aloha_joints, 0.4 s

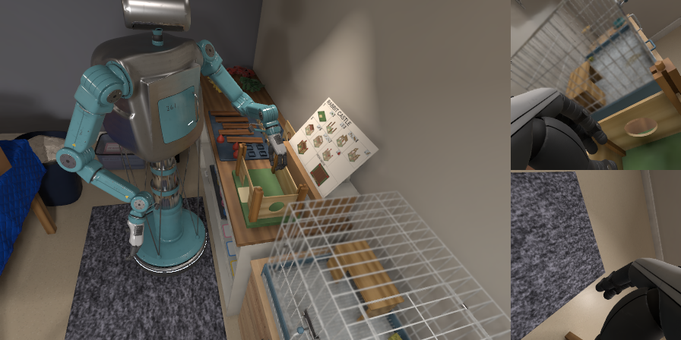R joints -21 22 -16 94 -15 -75 53, 156 -361 732, -53 -18 -83, 74 -57 -35, 96, tips 15 -12 123, 21 106 124, 4 106 125. L joints 35 26 -34 104 30 -74 17, 523 145 1041, 8 -3 -100, -92 38 -9, 20, tips 16 -29 124, 21 -65 125, 4 -64 125. Torso joints 450. Base. Camera 811 -725 1774, -30 70 -65, 85 51 15
[0.608, 0.460, -0.586, 1.816, 0.520, -1.295, 0.289, 0.21, 0.016, -0.029, 0.124, 0.021, -0.065, 0.125, 0.004, -0.064, 0.125, -0.375, 0.388, -0.285, 1.637, -0.262, -1.315, 0.916, 1.00, 0.015, -0.012, 0.123, 0.021, 0.106, 0.124, 0.004, 0.106, 0.125, 0.450, 0.000, 0.000, 0.000]

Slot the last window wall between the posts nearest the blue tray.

[0.347, 0.617, -0.421, 2.187, 0.301, -1.546, 0.682, 0.21, 0.015, -0.030, 0.124, 0.021, -0.065, 0.125, 0.004, -0.064, 0.125, -0.375, 0.388, -0.285, 1.636, -0.263, -1.315, 0.916, 1.00, 0.015, -0.012, 0.123, 0.021, 0.106, 0.124, 0.004, 0.106, 0.125, 0.450, 0.000, 0.000, 0.000]
